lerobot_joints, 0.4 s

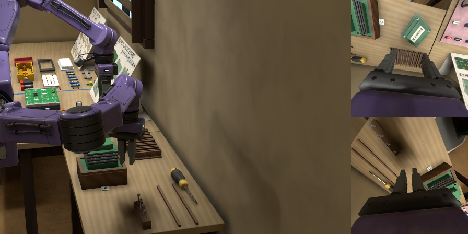R joints 103 52 81 119 -49 -105 36, 430 -160 910, 0 1 -100, -89 46 0, 18. L joints 161 33 22 117 -22 -74 56, 436 225 975, 0 0 -100, 2 100 0, 68. Torso joints 677. Base. Camera 120 -1618 1591, 28 90 -35, 96 -29 2
{"right_j1.pos": 102.9, "right_j2.pos": 51.8, "right_j3.pos": 80.6, "right_j4.pos": 118.8, "right_j5.pos": -49.4, "right_j6.pos": -104.8, "right_j7.pos": 36.4, "right_grip.pos": 19, "left_j1.pos": 160.7, "left_j2.pos": 32.6, "left_j3.pos": 22.3, "left_j4.pos": 117.1, "left_j5.pos": -21.5, "left_j6.pos": -73.6, "left_j7.pos": 56.2, "left_grip.pos": 73, "t1.pos": 676.5, "forward.pos": 0.0, "left.pos": 0.0, "turn_left.pos": 0.0}

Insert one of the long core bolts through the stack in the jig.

{"right_j1.pos": 94.1, "right_j2.pos": 60.7, "right_j3.pos": 81.4, "right_j4.pos": 117.3, "right_j5.pos": -59.0, "right_j6.pos": -102.3, "right_j7.pos": -0.7, "right_grip.pos": 19, "left_j1.pos": 160.7, "left_j2.pos": 32.6, "left_j3.pos": 22.2, "left_j4.pos": 117.1, "left_j5.pos": -21.6, "left_j6.pos": -73.6, "left_j7.pos": 56.1, "left_grip.pos": 73, "t1.pos": 676.7, "forward.pos": 0.0, "left.pos": 0.0, "turn_left.pos": 0.0}
